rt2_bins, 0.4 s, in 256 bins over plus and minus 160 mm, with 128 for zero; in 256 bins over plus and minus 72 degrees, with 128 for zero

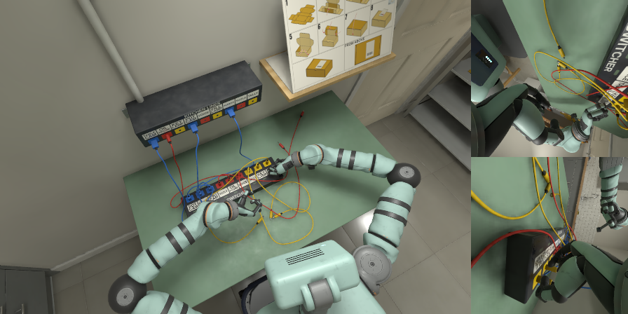R 607 -176 872, 69 27 -67, -34 94 2, 12, tips 14 21 90, 15 53 92, 5 38 54. L 482 -33 990, 50 -85 -18, 75 32 57, 15, tips 14 -20 91, 14 -59 92, 5 -37 63. Base. Camera 255 128 1806, 43 -17 -88, -43 -90 -3

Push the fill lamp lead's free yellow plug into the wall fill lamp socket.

0 83 110 176 129 125 134 213 129 130 128 128 128 128 128 128 132 124 162 131 138 86 99 205 128 128 128 128 128 128 128 128 128 128 128 128
